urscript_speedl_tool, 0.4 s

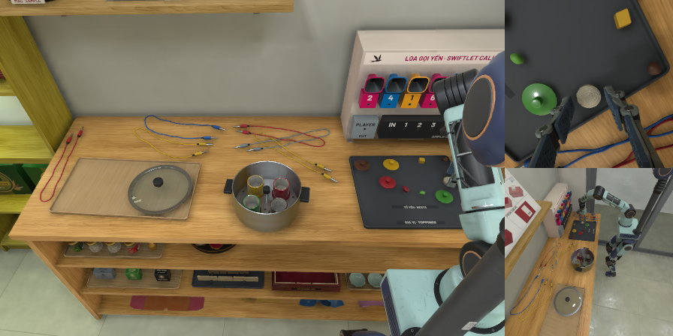R 666 964 843, 1 100 0, 35 0 94, 51. Base. Camera 1006, -2 73 68, 100 3 0

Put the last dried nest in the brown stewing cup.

speedl(in_tool([-0.001, 0.000, 0.038, 0.00, 0.00, 0.00]), a=5)
rq_move(161)
set_base([0.000, 0.000, 0.000])
